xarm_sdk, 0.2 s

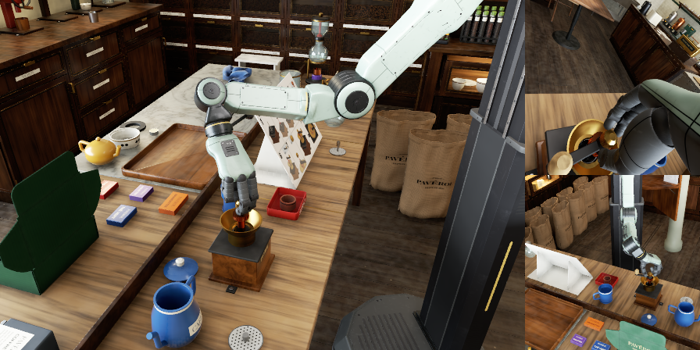R 641 121 215, 2 0 -100, -32 95 0, 30, tips 19 31 148, 31 81 149, 8 81 150, -13 49 80. Base. Camera 697 994 817, -11 -85 -52, -99 13 0
arm.set_servo_cartesian([640.8, 121.0, 215.2, -179.8, 0.9, -161.0])
arm.set_gripper_position(222)
arm.move_thumb(18.9, 31.5, 148.0)
arm.move_index(30.8, 80.5, 149.4)
arm.move_middle(7.9, 80.7, 149.6)
arm.move_ring(-13.4, 48.7, 79.6)
base.move(0.0, 0.0, 0.0)

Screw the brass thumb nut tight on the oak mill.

arm.set_servo_cartesian([639.4, 121.6, 216.0, -179.9, 0.4, -147.0])
arm.set_gripper_position(225)
arm.move_thumb(18.5, 31.0, 148.1)
arm.move_index(30.8, 80.6, 149.4)
arm.move_middle(7.8, 80.8, 149.6)
arm.move_ring(-13.4, 48.7, 79.7)
